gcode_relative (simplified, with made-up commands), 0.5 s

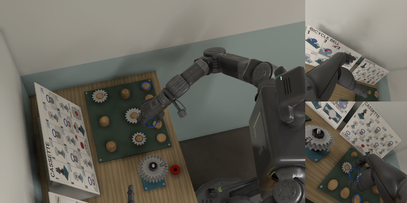R 436 -206 128, 1 -1 -100, 95 31 0, 41, tips 15 18 124, 24 74 126, 6 74 125, -10 41 63, -21 39 57. L 554 217 415, 34 -88 -34, -80 -46 39, 96, tips 15 12 123, 21 -106 124, 4 -106 125, -13 -107 122, -28 -104 102. Base. Camera 468 662 1703, -2 -52 -85, -100 2 1

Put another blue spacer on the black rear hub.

T1 G91 G1 X-3.0 Y107.8 Z27.9 A-0.3 B0.5 C12.2 S25.9
